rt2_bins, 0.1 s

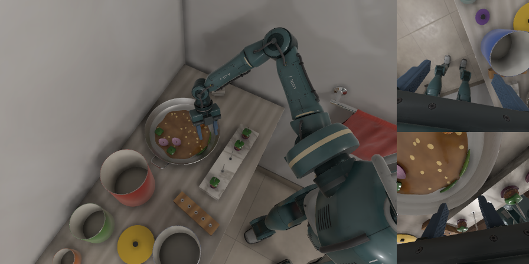R 224 -521 101, 4 41 -91, -99 11 1, 54. L 480 -11 302, 0 0 -100, 0 -100 0, 110. Base. Camera 474 -89 1083, -20 -41 -89, -91 42 1

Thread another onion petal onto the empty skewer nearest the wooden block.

0 134 125 127 127 127 114 130 128 128 128 128 128 128 0 128 128 128
